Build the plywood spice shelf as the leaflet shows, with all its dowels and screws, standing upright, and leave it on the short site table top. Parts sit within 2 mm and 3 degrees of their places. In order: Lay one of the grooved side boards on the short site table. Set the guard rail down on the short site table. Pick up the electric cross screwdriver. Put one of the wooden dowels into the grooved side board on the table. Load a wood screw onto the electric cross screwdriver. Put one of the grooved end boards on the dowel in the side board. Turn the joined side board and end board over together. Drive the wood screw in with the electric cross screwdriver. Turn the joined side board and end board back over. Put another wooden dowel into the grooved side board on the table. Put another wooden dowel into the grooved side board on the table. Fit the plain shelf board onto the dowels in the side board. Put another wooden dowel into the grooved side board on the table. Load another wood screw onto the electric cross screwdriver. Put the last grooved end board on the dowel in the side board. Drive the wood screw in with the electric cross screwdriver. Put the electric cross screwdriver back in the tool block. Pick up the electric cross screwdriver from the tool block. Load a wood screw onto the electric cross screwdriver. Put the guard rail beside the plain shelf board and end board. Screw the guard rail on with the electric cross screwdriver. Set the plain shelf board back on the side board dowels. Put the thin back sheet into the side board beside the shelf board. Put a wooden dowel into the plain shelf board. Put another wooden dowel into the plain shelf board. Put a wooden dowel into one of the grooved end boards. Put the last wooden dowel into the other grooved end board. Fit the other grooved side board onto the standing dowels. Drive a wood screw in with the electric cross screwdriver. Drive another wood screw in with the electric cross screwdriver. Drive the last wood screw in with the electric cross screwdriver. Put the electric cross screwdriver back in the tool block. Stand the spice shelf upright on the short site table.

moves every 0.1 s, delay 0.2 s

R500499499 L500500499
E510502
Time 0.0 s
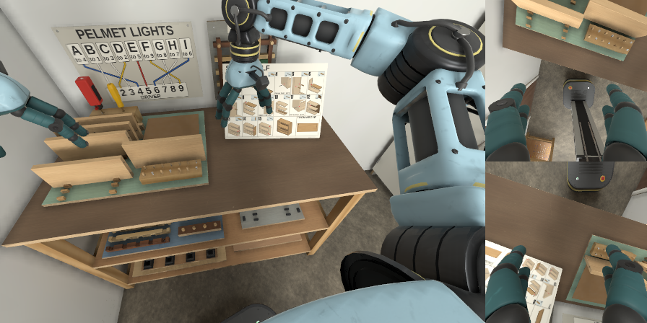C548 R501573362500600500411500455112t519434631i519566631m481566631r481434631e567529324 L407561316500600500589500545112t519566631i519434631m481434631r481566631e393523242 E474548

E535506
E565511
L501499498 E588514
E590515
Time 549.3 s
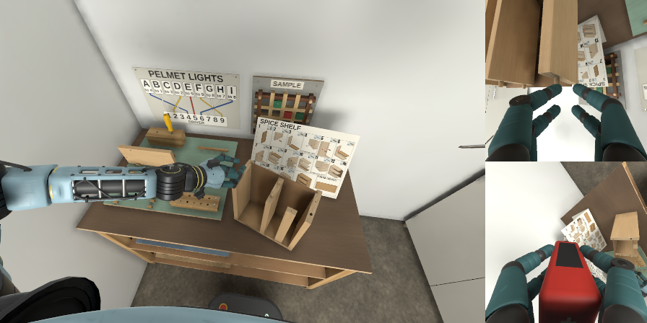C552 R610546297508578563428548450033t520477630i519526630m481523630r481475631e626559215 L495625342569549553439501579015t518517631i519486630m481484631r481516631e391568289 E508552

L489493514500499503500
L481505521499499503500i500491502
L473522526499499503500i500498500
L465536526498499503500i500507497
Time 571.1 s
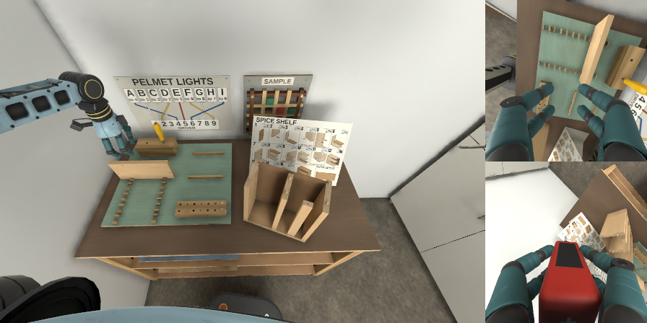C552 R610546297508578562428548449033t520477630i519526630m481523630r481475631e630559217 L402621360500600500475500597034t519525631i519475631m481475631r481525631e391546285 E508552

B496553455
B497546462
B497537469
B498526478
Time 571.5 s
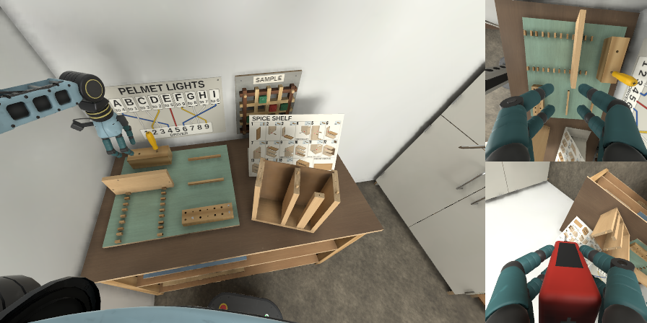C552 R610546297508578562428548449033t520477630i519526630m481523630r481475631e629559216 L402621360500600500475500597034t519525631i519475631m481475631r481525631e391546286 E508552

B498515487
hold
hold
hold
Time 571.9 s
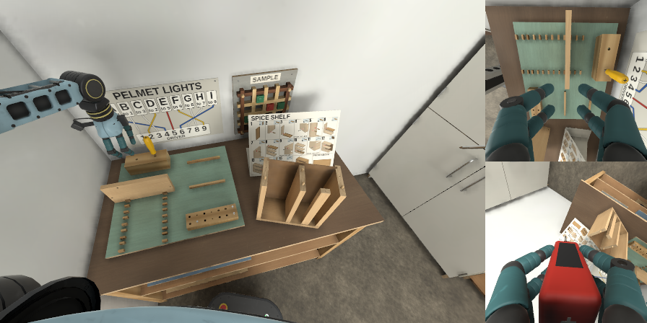C552 R610546297508578562428548449033t520477630i519526630m481523630r481475631e628559213 L403621360501600500475500597034t519525631i519475631m481475631r481525631e391546287 E508552

hold
hold
hold
R498500498 L498501499
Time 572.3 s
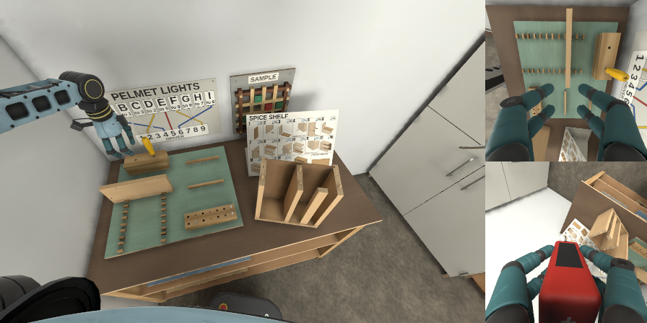C552 R610547297508578562428548450033t520477630i519526630m481523630r481475631e625559214 L402620360500600500475500597034t519525631i519475631m481475631r481525631e388546287 E508552

R500505498e500505501 L500505499e501506501
R501513498e500513501 L501513498e501514501
R501521498e500520500 L501522498e501521501
R500528498e499526498 L500529499e501526502
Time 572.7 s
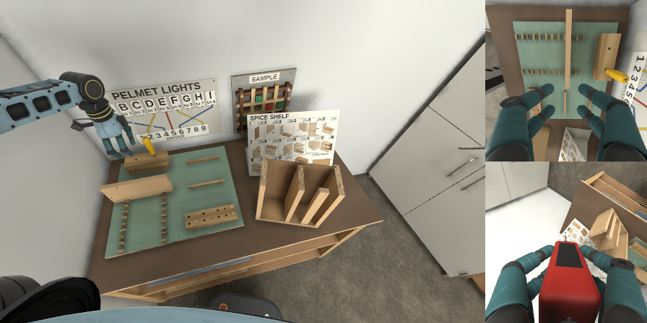C552 R610547297508578562428548449033t520477630i519526630m481523630r481475631e626559213 L402621360500600500475500597034t519525631i519475631m481475631r481525631e389546287 E508552

R499526499e499525498 L499527499e502525501
R498522499e500522500 L499524499e501523501
R498521498e500521501 L499522498e501522501
R499521498e501521501 L499521498e501522501
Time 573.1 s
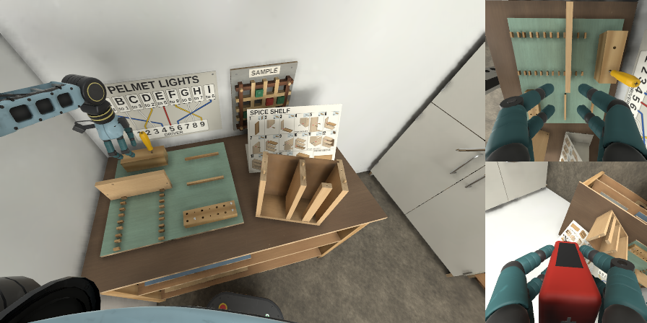C552 R610549297508578562428548450033t520477630i519526630m481523630r481475631e626560213 L402623360500600500475500597034t519525631i519475631m481475631r481525631e389546287 E508552

R500523498e500523501 L500523499e501524501
R500520498e501521501 L500521499e501523501
R500522498e501523501 L500523499e501525501
R499524498e501525501 L499525499e501526501
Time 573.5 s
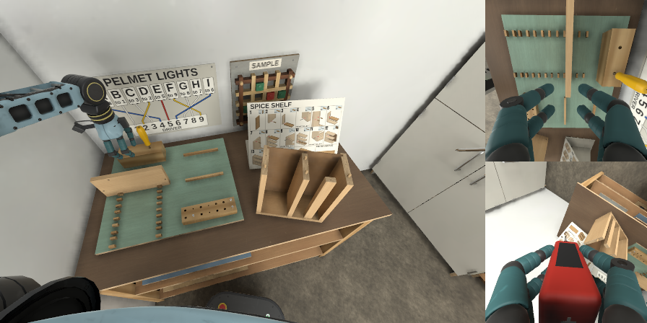C552 R610549297508578562428548449033t520477630i519526630m481523630r481475631e626559213 L402623360500600500475500597034t519525631i519475631m481475631r481525631e389546287 E508552

R499526498e501527502 L499526499e500528501
R499522499e501524504 L499523499e501528500
R500515499e501517504 L500515498e500520500
L500507498
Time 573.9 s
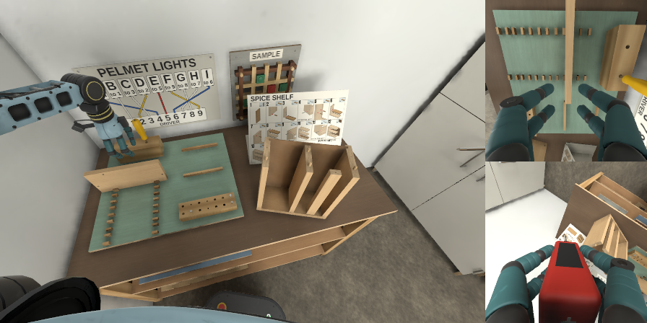C552 R610548297508578562428548449033t520477630i519526630m481523630r481475631e626559213 L402622360500600500475500597034t519525631i519475631m481475631r481525631e389545287 E508552

hold
hold
R499499498
R499499498
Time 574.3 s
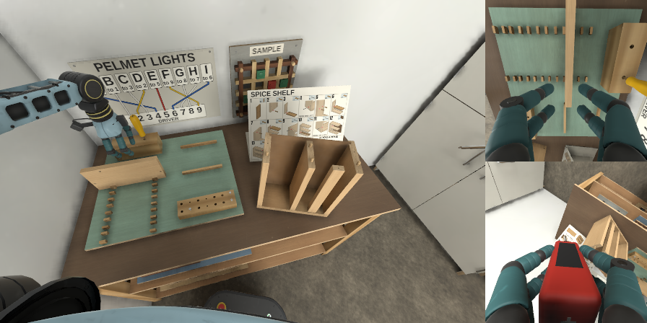C552 R610547297508578562428548449033t520477630i519526630m481523630r481475631e626559214 L402621360500600500475500597034t519525631i519475631m481475631r481525631e388546287 E508552

hold
L500506501
L500520504
L500532505
L500536504
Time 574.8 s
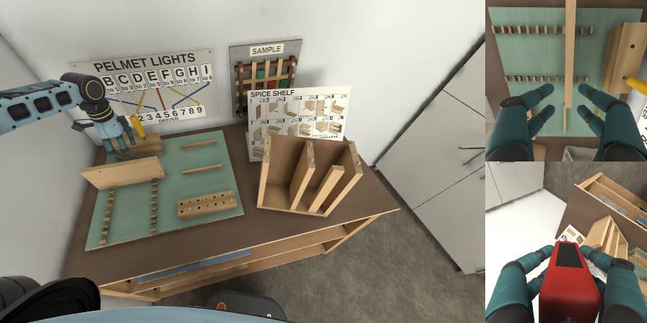C552 R610547297508578562428548449033t520477630i519526630m481523630r481475631e626559214 L402622360500600500475500597034t519525631i519475631m481475631r481525631e389547287 E508552

L500530502
L500518500
hold
hold
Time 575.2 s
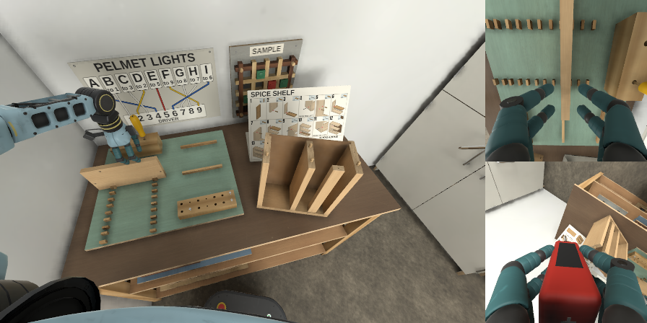C552 R610547297508578562428548449033t520477630i519526630m481523630r481475631e626559213 L402633362500600499475501597034t519525631i519475631m481475631r481525631e392551291 E508552

hold
hold
L500506499500501501500
L500512498
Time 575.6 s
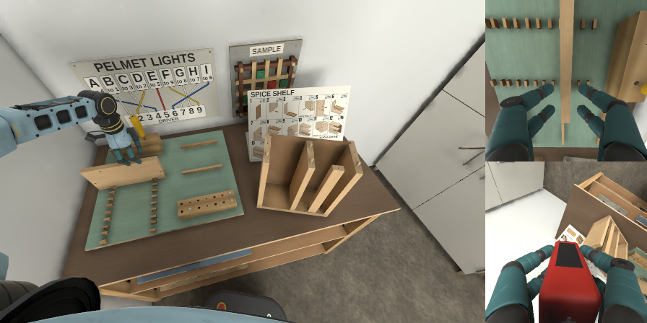C552 R610547297508578562428548450033t520477630i519526630m481523630r481475631e626560214 L402634362500600500475500597034t519525631i519475631m481475631r481525631e392551291 E508552

L500521498
L500526498
L499529498
L499529498
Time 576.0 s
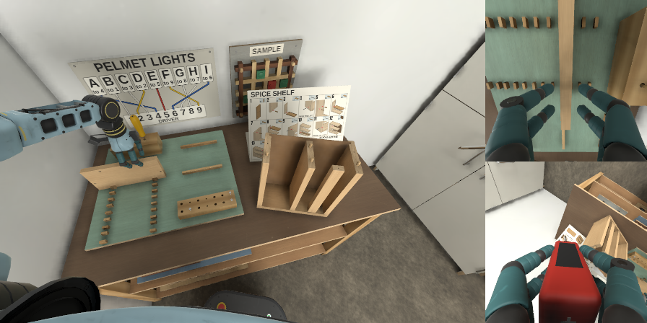C552 R610547297508578562428548449033t520477630i519526630m481523630r481475631e626559214 L402638362499600500476500597034t519525631i519475631m481475631r481525631e393553292 E508552

L499525499e509510508
L499519499
L500511499
hold
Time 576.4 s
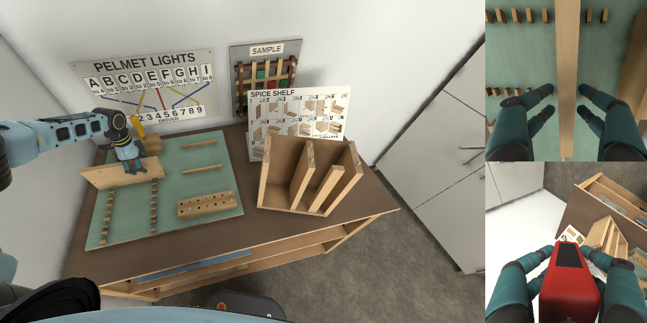C552 R610547297508578562428548449033t520477630i519526630m481523630r481475631e626559214 L402649362500600499476500597034t519525631i519475631m481475631r481525631e396557294 E508552

hold
Lt500495500i500505500m500505500r500495500
hold
Lt500495500r500495500
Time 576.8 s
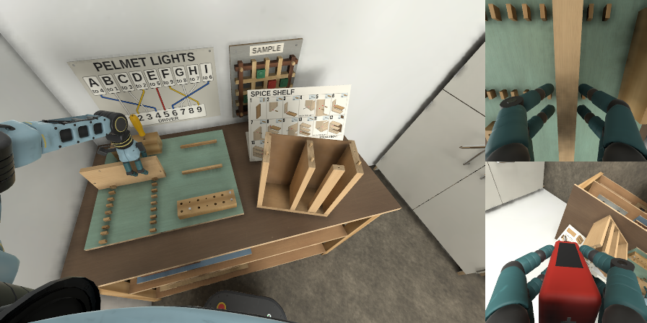C552 R610546297508578562428548449033t520477630i519526630m481523630r481475631e626559214 L402650362499600500476500597034t519525631i519475631m481475631r481525631e396558295 E508552

Lt500495500i500505500m500505500r500495500
Lt500495500i500504500m500504500r500495500
Lt500495500i500504500m500504500r500495500
Lt500495500i500504500m500504500r500495500
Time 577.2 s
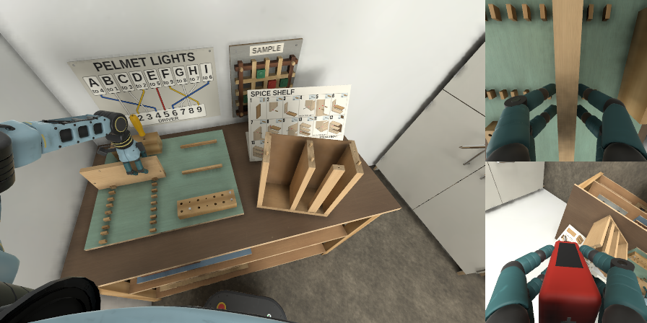C552 R610546297508578562428548449033t520477630i519526630m481523630r481475631e626559214 L402650362499600500476500597023t519519631i519480631m481480631r481520631e396558295 E508552

Lt500500499i500504500m500504500r500495500
Lt500501500i500499500m500502500r500497500
Lt500484492i500523489m500523489r500477488
Lt500469482i500542470m500542470r500458469
Lt500461471i500550451m500550451r500450449
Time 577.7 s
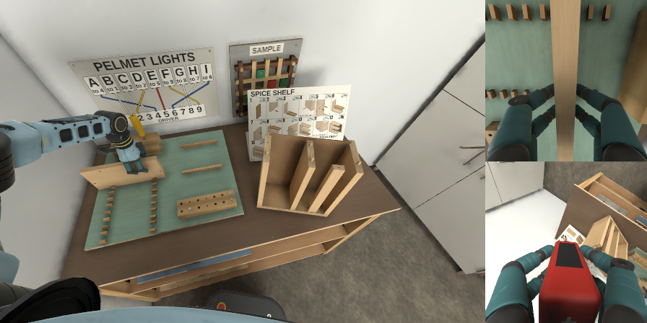C552 R610546297508578562428548449033t520477630i519526630m481523630r481475631e626559214 L402650362499600500476500597016t519516631i519483631m481484631r481515632e396558295 E508552

Lt500463473r500451451
hold
hold
hold
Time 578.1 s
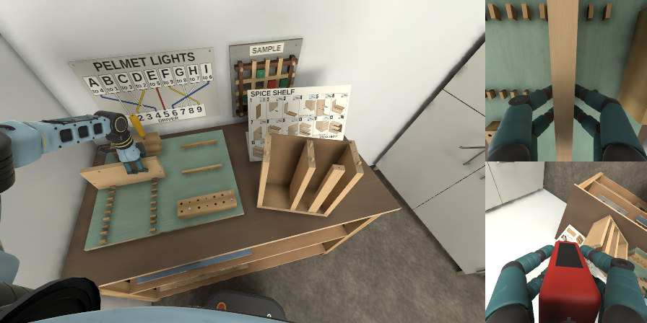C552 R610546297508578562428548449033t520477630i519526630m481523630r481475631e626559214 L402651362499600500476500597010t519512629i519486630m481486630r481512630e396558295 E508552

hold
hold
hold
hold
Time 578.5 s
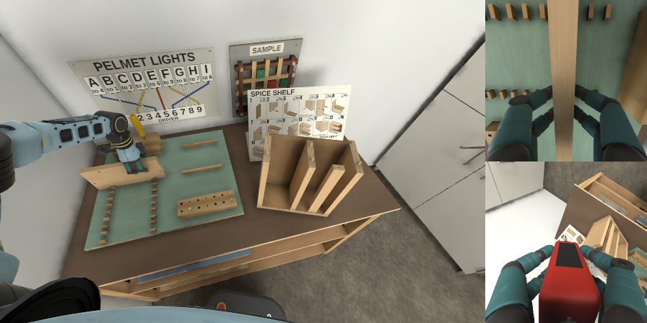C552 R610546297508578562428548449033t520477630i519526630m481523630r481475631e626559214 L402651362499600500476500597010t519512629i519486630m481486630r481512630e396558295 E508552

L500497499
hold
hold
hold
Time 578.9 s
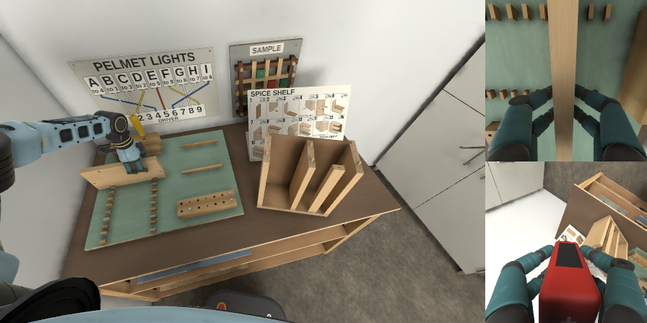C552 R610546297508578562428548449033t520477630i519526630m481523630r481475631e626559214 L402651362499600500476500597010t519512629i519486630m481486630r481512630e396558295 E508552

L500494498
L500488498
L500476499
L500465499
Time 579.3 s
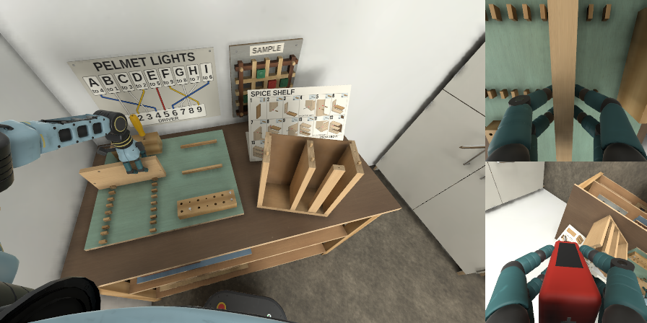C552 R610546297508578562428548449033t520477630i519526630m481523630r481475631e626559214 L402650361500600500476500597010t519512629i519486630m481486630r481512630e396557295 E508552

L500453499
L500447499e492480491
L500443499e492478491
L500444499e494481493
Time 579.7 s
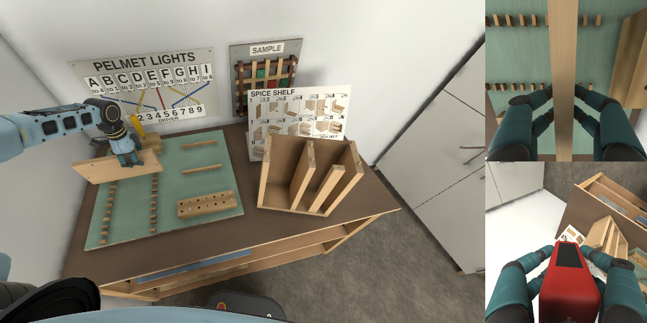C552 R610546297508578562428548449033t520477630i519526630m481523630r481475631e626559214 L402638361500600500476500597010t519512629i519486630m481486630r481512630e393553292 E508552

L500452499e496484494
L500462499
L500477498
hold
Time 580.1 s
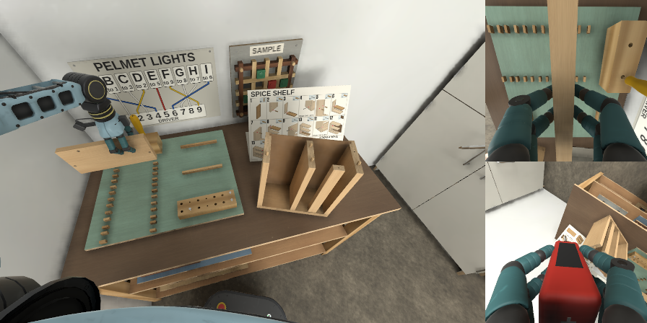C552 R610547297508578562428548449033t520477630i519526630m481523630r481475631e626559214 L402621362500600501476499597010t519512629i519486630m481486630r481512630e390547288 E508552

L500496499
hold
Ri499446454m499449459r499554454
L500498498t500465474i500549451m500549450r500452452
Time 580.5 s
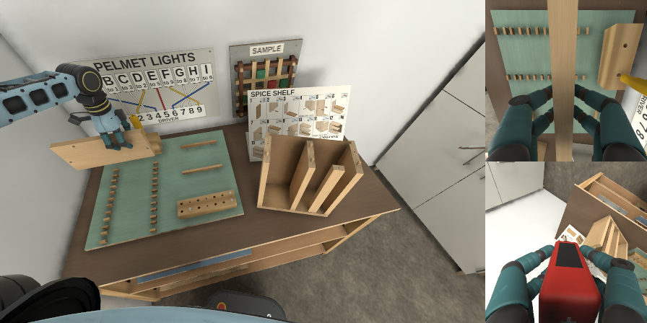C552 R610547297508578562428548449033t520477630i519526630m481523630r481475631e626559214 L402617362500600500476500597010t519512629i519486630m481486630r481512630e389545287 E508552

hold
B500498502
B498492506
B497484514
L503497498500500502500 B495475522
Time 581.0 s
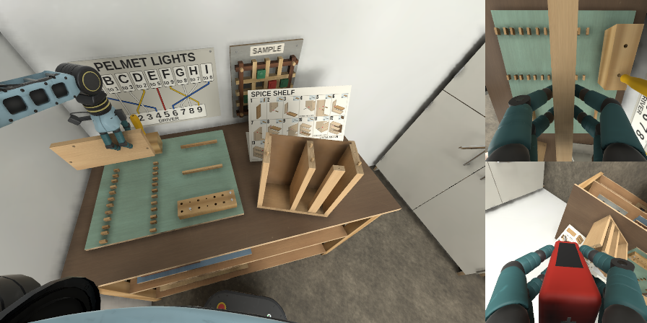C552 R610547297508578562428548449033t520477630i519526630m481523630r481475631e626559213 L403617362500600500476500597010t519512629i519486630m481486630r481512630e390545288 E508552

L504496497 B494466529
B493458535
B492452541
B491446546
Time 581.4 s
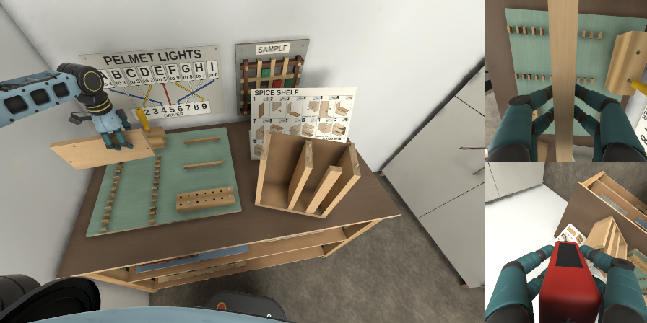C552 R610547296508578562428548449033t520477630i519526630m481523630r481475631e627560213 L403617361500600500476500597010t519512629i519486630m481486630r481512630e391545287 E508552

L500498499 B490441551
B490437554
B490434556
B490432558
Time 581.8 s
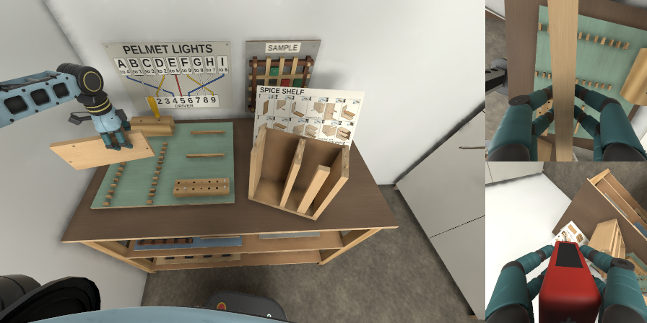C552 R610547297508578562428548449033t520477630i519526630m481523630r481475631e623559212 L403617362499600500476500597010t519512629i519486630m481486630r481513630e388545291 E508552

B490432559
B490433558
B490434556
B490437553
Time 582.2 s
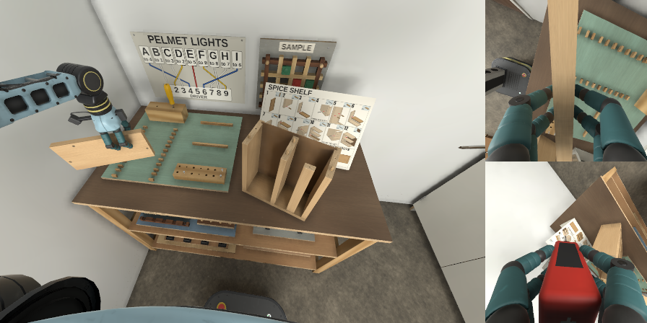C552 R610547297508578562428548449033t520477630i519526630m481523630r481475631e622559213 L402617362499600500476500597010t519512629i519486630m481486630r481513630e387545292 E508552

B491442550
B491448545
B492454540
B493460534
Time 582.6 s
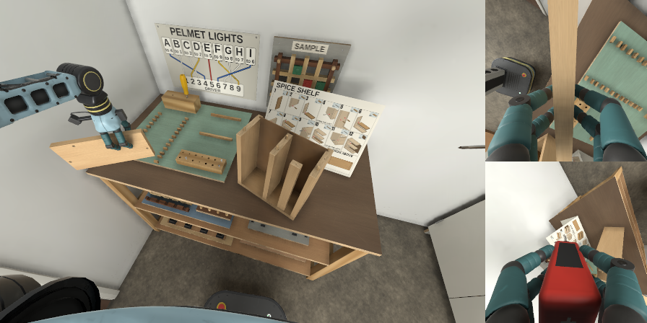C552 R610547297508578562428548449033t520477630i519526630m481523630r481475631e623559213 L402616362499600500476500597010t519512629i519486630m481486630r481513630e387545291 E508552

B495468527
B496477520
B497486513
B498494506
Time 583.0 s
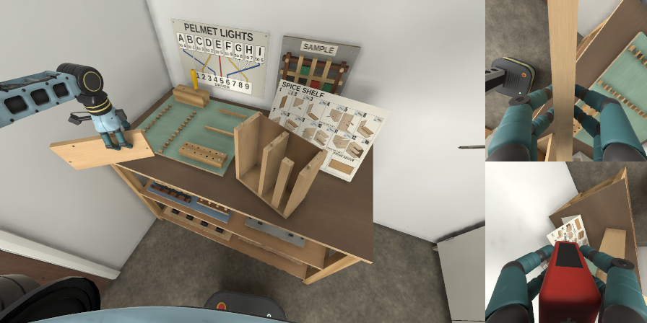C552 R610547297508578562428548449033t520477630i519526630m481523630r481475631e624559214 L402616362499600500476500597010t519512629i519486630m481486630r481513630e388545289 E508552

hold
hold
Lt500465475
hold
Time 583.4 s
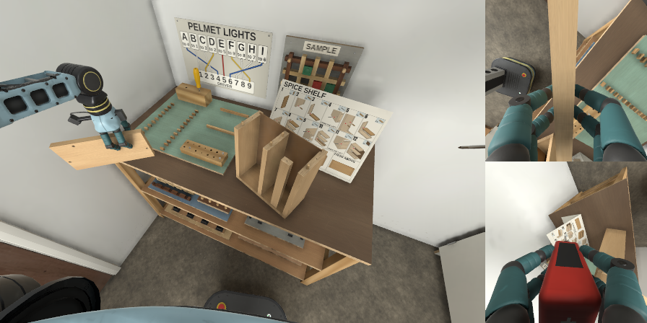C552 R609547297508578562428548449033t520477630i519526630m481523630r481475631e626559214 L402617362499600500476500597010t519512629i519486630m481486630r481513630e389545288 E508552

hold
hold
hold
hold
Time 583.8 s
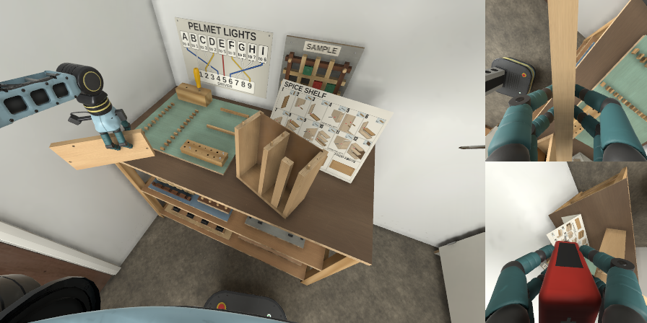C552 R610547297508578562428548449033t520477630i519526630m481523630r481475631e626559214 L402617362499600500476500597010t519512629i519486630m481486630r481513630e389545288 E508552

L508491499501497499500
L519483500502494496500
L533471502504489493500
L543464503505485491500
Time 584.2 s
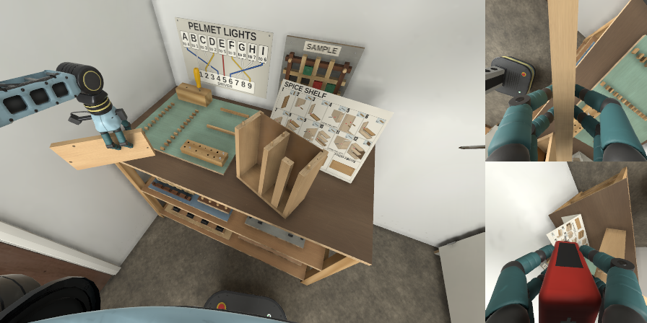C552 R610547297508578562428548449033t520477630i519526630m481523630r481475631e626559213 L404616362500600501475500597010t519512629i519486630m481486630r481513630e390545287 E508552

L548459503506483489500
Ri499446454m499449459r499554454 L550458503506482488500
Ri499446454m499449459r499554454 L551457504506482488500e503488501
Ri499446454m499449459r499554454 L551457504505482488500e505485502
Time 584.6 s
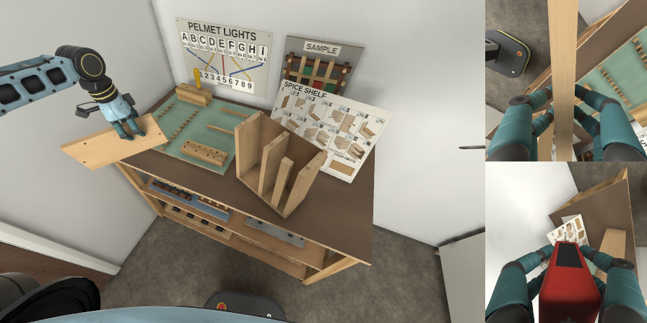C552 R610547297508578562428548449033t520477630i519526630m481523630r481475631e626559214 L418604363511599508458497591010t519512629i519486630m481486630r481513630e389543286 E508552

Ri499446454m499449459r499554454 L552457503505482488500
Ri499446454m499449459r499554454 L552457502505482487500
Ri499446454m499449459r499554454 L553458500505482486500
Ri499446454m499449459r499554454 L553459499505482485500
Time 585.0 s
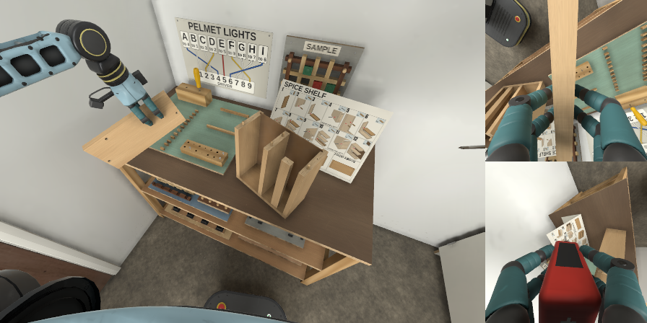C552 R610547297508578562428548449033t520477630i519526630m481523630r481475631e626559214 L436590365522596518439499579010t519512629i519486630m481486630r481513630e390539286 E508552

Ri499446454m499449459r499554454 L553461496504482483500
Ri499446454m499449459r499554454 L554462493504481481500e504490501
Ri499446454m499449459r499554454 L555465488503481479500e502491499
Ri499446454m499449459r499554454 L555468484502481477500e501492498
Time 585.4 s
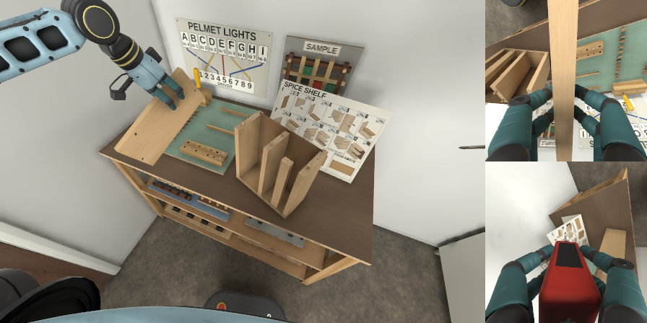C552 R610547297508578562428548449033t520477630i519526630m481523630r481475631e626559214 L455576366533589530424507564010t519512629i519486630m481486630r481512630e391535287 E508552

Ri499446454m499449459r499554454 L553473479501482474500e498496496
Ri499446454m499449459r499554454 L551478475500482472500e495499494
Ri499446454m499449459r499554454 L548483473500483470500e494500493
Ri499446454m499449459r499554454 L545488473499484470500
